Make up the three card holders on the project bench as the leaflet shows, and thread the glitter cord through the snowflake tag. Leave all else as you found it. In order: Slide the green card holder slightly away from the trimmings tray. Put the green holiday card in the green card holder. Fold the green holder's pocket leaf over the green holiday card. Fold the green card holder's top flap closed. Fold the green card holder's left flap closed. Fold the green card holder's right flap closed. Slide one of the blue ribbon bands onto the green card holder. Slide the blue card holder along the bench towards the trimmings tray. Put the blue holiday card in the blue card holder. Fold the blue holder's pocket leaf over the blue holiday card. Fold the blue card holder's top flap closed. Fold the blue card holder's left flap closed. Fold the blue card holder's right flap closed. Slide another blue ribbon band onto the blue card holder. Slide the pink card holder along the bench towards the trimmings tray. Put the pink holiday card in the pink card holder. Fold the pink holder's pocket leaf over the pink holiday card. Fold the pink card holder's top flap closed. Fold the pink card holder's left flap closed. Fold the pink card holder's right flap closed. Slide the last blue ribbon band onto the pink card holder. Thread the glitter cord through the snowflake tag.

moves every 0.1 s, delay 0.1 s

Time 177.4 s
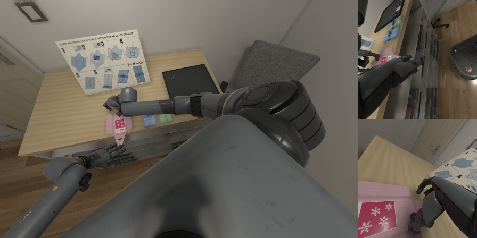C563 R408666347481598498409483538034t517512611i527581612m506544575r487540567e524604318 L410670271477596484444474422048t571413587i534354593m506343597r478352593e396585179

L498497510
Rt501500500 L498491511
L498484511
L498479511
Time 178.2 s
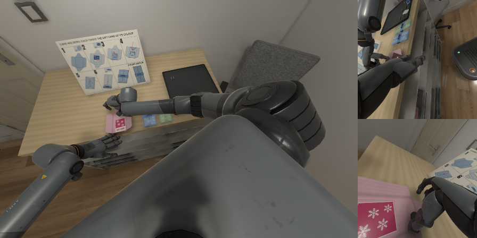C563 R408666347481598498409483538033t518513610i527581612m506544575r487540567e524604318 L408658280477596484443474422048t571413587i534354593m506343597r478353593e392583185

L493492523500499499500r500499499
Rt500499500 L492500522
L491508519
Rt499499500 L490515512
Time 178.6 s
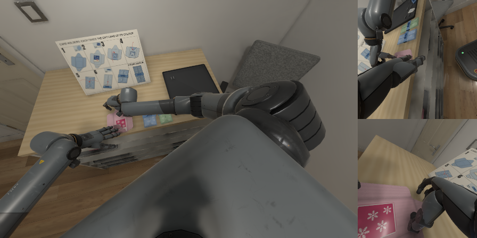C563 R408666347481598498409483538033t518512611i527581612m506544575r487540567e524604318 L405657290478596484444474421048t571413587i534354593m506343597r478352592e391584193

L490518505
L493518499m500500501
Rt499500501 L497515497
L499510497
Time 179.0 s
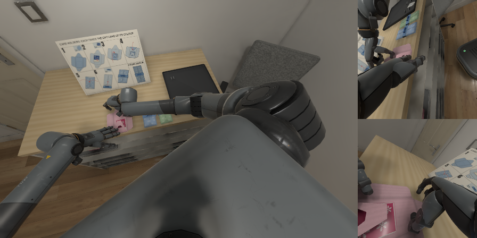C563 R408666347481598498409483538034t517512611i527581612m506544575r487540567e524604318 L402664291478596484444474421048t571413587i534354593m506343596r478352592e392587196

L500506498
Lm500502503
hold
Rt500499500 Lm500503504
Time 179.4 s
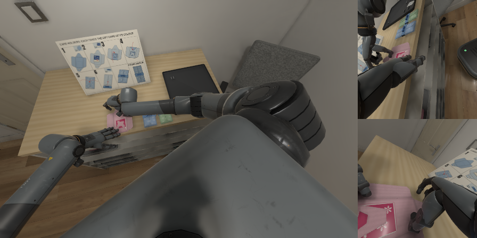C563 R408666347481598498409483538033t517512611i527581612m506544575r487540567e524604318 L401666291479597485444476421048t571413587i534354593m506342595r478352592e393588196

Lm500504505
hold
L499503499m500504505
Rt500499500 L499504499m500504505
R500500500 L500504499m500504506
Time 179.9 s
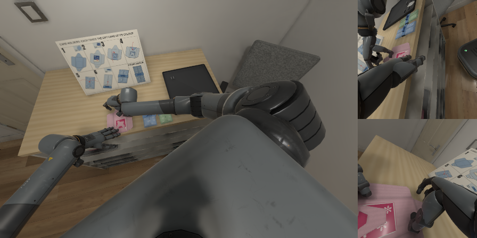C563 R408666347481598498409483538033t517512611i527581612m506544575r487540567e524604318 L401666291479597486444476421048t571413587i534354593m506342595r478352592e393588196

R500498502500499499500 L500504499m500505507
R504496509500497494500 L500504499498500501500
R508494518500495488500
R511495524499493483500t500501500 Lm500506507
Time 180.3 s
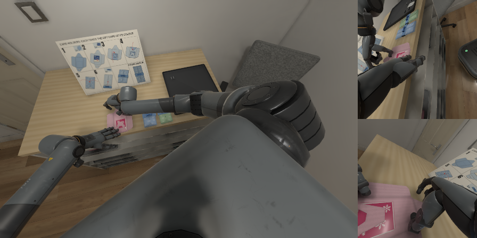C563 R409665349485599498408487536034t517512611i527581612m506544575r487540567e523602321 L401666292479597487444477421048t571413587i534354593m506342595r478352592e393588196

R512496526499492481500 Lm500506508
R509499521499493485500
R505502513499496490500
R502505507 Lm500506508
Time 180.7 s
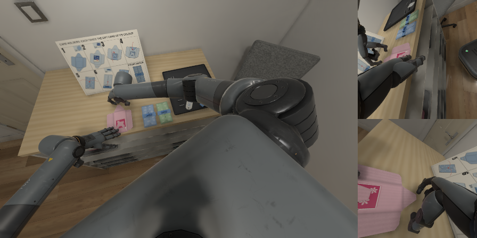C563 R414664359509600497404510526033t517512611i527581612m506544575r487540567e516591328 L401666292479597487444478421048t571413587i534354593m506343596r478352592e393588195

R501507502500499499500 Lm500506507
R501506499
R501503496e502499502 Lm500505506
R500501496e503499503 Lm500505505
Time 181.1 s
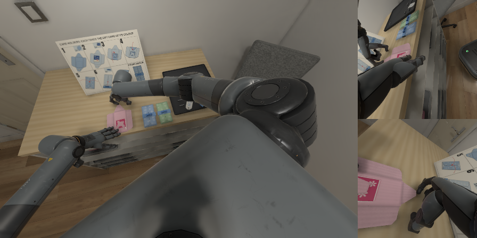C563 R415666360514599497404514524033t517512611i527581612m506544575r487540567e513590328 L402666292480597488443478421047t571413587i534354593m506344598r478352592e393588195

R500500496 Lm500504504
R500499496 Lm500504503
R500497497 Lm500503502
R500495496i500498500 Lm500503502
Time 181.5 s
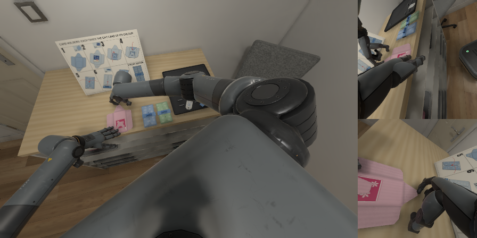C563 R416666359513599497404514525034t517512611i527582612m506544575r487540567e514589328 L402666292480597488443478421047t571413587i534354593m506345599r478352592e393588195

R501493495 Lm500502500
R501491493i500497500 Lm500501499
R502490490499500500500 Lm500501498
R503490489499503501500 Lm500503502
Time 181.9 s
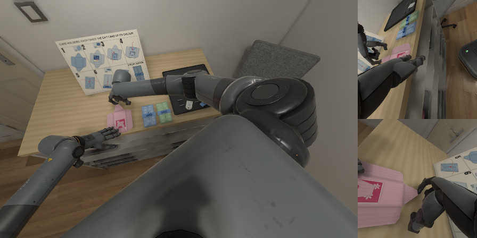C563 R416663357513599497404514525033t517512611i527581612m506544575r487540567e517589330 L401666291480597487443478421048t571413587i534354593m506343595r478352592e393588195

R504493487499507502500 Lm500501502
R504497485498515504500 Lm500501502
R504500484497522506500 Lm500504507
R503503483496525507500 Lm500503506
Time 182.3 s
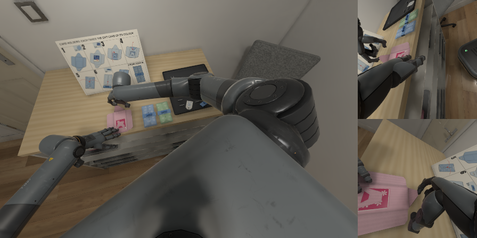C563 R418659351509599493407511536033t517512611i527579612m506544575r487540567e523592329 L401666291479597486444476421049t571413587i534354593m506341592r478352592e393589196

R503505484496526507500i500500501 Lm500504507
R503506485496526507500i500501501 L500502499m500507510
R502505485496526508500
R502506487496526508500 Lm500507510
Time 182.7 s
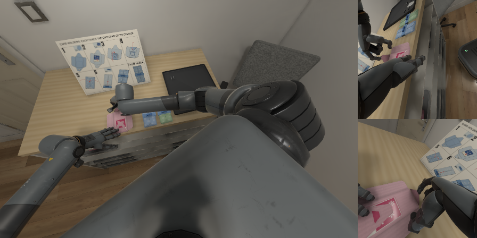C563 R419661344494599486427505569033t517512611i527580613m506544575r487540567e529602321 L401666291479597487444477421049t571413587i534354593m506341594r478352592e393588196

R502508488496527507500e501517475 Lm500507509
R501508489496526507500i500500499e498514476 Lm500507509
R500509491496525507500e496513475
R500509492497522506500e494510479
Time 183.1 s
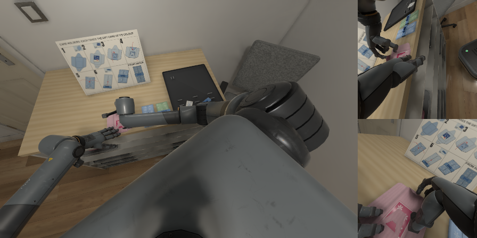C563 R419663338477596486460504591033t517512611i527581613m506544575r487540567e529611310 L401666292479597487444477421048t571413587i534354593m506343597r478352592e393588196

R499509494497518505500e495505489 Lm500507508
R499508497498510503500e497500499
R499506499e499498504
Lm500507509
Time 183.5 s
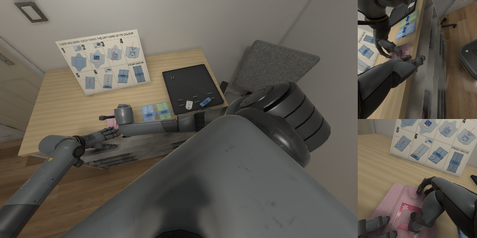C563 R418667336467594489485506599033t517513611i527581612m506544575r487540567e528613305 L402666292479597487444478421048t571413587i534354593m506343597r478352592e393588196

hold
hold
hold
R500503500t500499500
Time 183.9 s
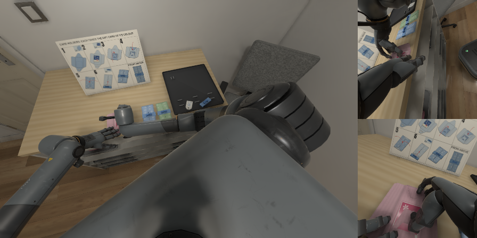C563 R418667336466594490485505599033t517513611i527581612m506544575r487540567e528613305 L401666292479597487444478421048t571413587i534354593m506343597r478352592e393588196

Ri500500501 Lm500507508
R500504500
R500505500500500499500
R500505500501500499500 L498500498
R500505500502499500500 L497496499
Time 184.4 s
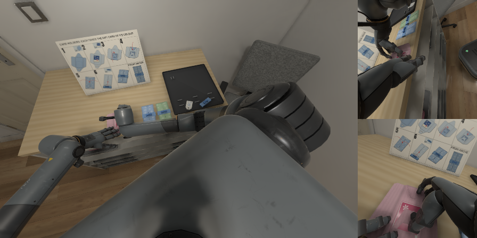C563 R418667336466594491485505599034t517512611i527580612m506544575r487540567e527613305 L401666292479597487444478421047t571413587i534354593m506344597r478352592e393588196

L489494504500501502500
R500506500501500500500 L480493509504502502500m500504505
Ri500500501 L472495512507502501500m500500501
L468499512509503501500m500495494
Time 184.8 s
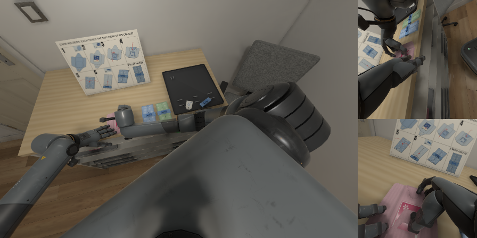C563 R418667336465594493485502599033t518512610i527580612m506544575r487540567e528613305 L395663294477597491442480421044t571413587i534354593m506350605r478352592e392587196

L465504511510503501500m500495493
L465508509509503501500m500495494
Rt499499502 L471512509508502501500
L479516508507502500500
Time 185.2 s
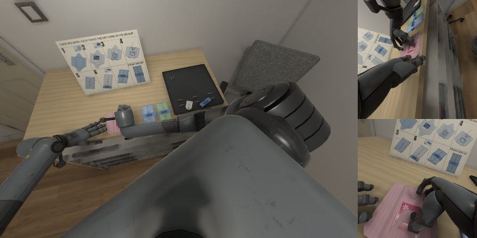C563 R418667336465594493485502599033t517512610i527580613m506544575r487540567e528613305 L381665299476597506439490421047t571413587i534354593m506344597r478352592e391586197

L490515505
L497510502
Ri500501500 L500506501
hold
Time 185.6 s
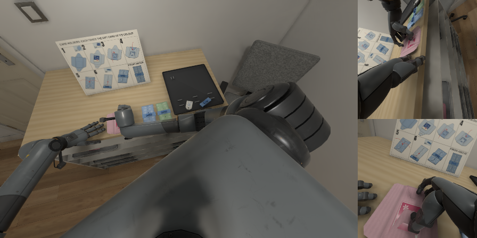C563 R418667336465593492485502599033t517512611i527580613m506544575r487540567e528613305 L377670301476597511438494422048t571413587i534354593m506343597r478352592e392588199

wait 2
Ri500501499
Rt500499502
L499501501
Ri500499500 L498502501
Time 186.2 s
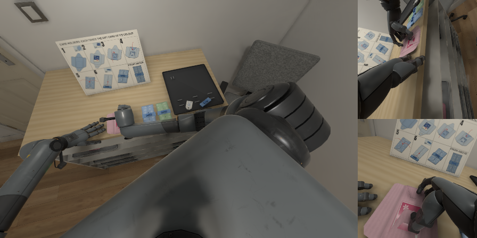C563 R418667336465594492484503599034t517512610i527581612m506544575r487540567e528613305 L377670301476597511438494422048t571413587i534354593m506343597r478352592e392588200

Rt500498502
hold
hold
L503501501
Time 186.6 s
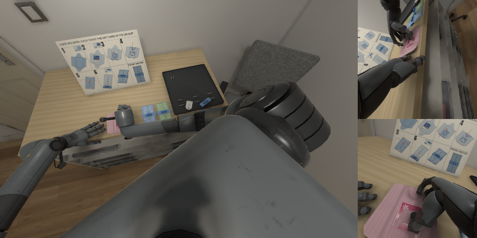C563 R418667336465594492484503599033t517512611i527580612m506544575r487540567e528613305 L377671301476597511438494422048t571413587i534354592m506343597r478352592e392588200

Ri500500501 L506501502
L509501502
L511500504
L510496506500500501500
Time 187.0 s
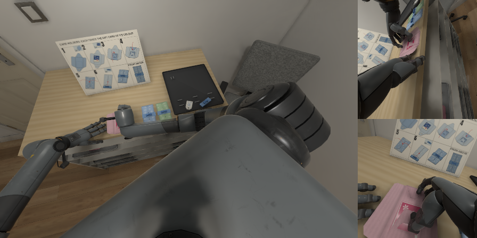C563 R418667336466594492484503599033t517512611i527580613m506544575r487540567e528613305 L380671301476597511438494422048t571413587i534354593m506343597r478352592e392589199

L509491509499501502500
Rt499498503i500501500 L508487513498502503500i500500499
Ri500501499 L507487517497502504500
L506489521497502504500i500499497
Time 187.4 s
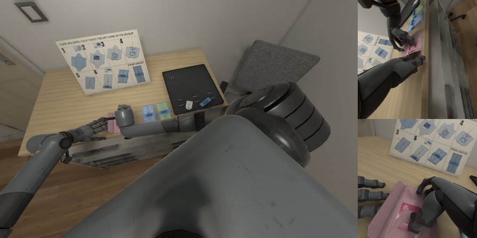C563 R418667336465594492484503599033t517512611i527580613m506544575r487540567e528613305 L384666306473596509437490423047t571413587i534356595m506343597r478352592e392589201

L506492524497501504500i500498495
L505495524497501504500i500497494
Rt500498501 L503499523497502504500i501496493
L502501524497502503500i501495491
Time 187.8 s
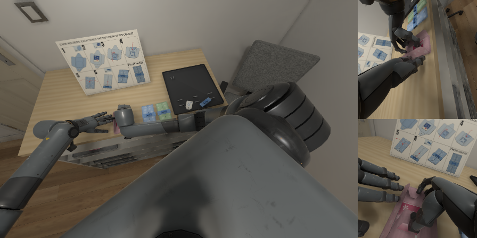C563 R418667336465593492484503599033t517512612i527581612m506544575r487540567e528613305 L386663315467594506436482425046t571413587i533357596m506343597r478352592e392589210

L502503523497502503500i501495490
Ri500499501 L501505518498501503500i501495490
Rt500498502 L500507512499501502500i501496490
L500508506i501496491
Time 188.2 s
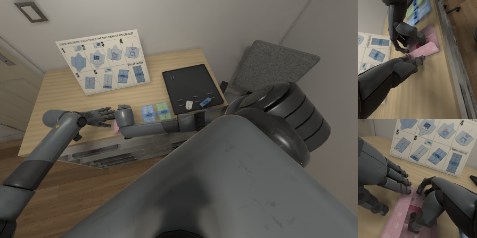C563 R418667336465594492484503599034t517512611i527581612m506544575r487540567e528613305 L387664324463593503435476427049t571413587i534352590m506343597r478352592e394590221

L500506503
L500504502i500501500
Li499504508
Li499505510
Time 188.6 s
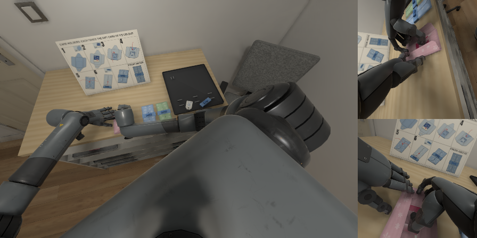C563 R418667336466594492484503599033t517512611i527580613m506544575r487540567e528613305 L388666325463593503435477428050t571413587i534350583m506343597r478352592e395591224

Rt499498501 Li499504509
L498502500499500501500m500501501
Li499504506
L498503500
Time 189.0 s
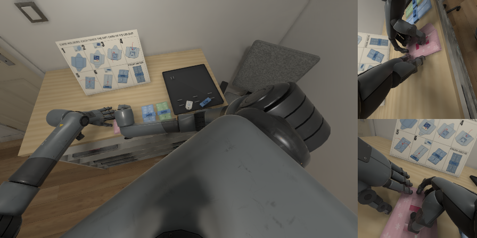C563 R418667336465594492484503599033t517512611i527580613m506544575r487540567e528613305 L388666325463593504435477428049t571413587i534352590m506343597r478352592e395591224

R500506500 L498505500i499504506
R500505500 Li499505506
R501503500 L498506499
R505498500500499497500
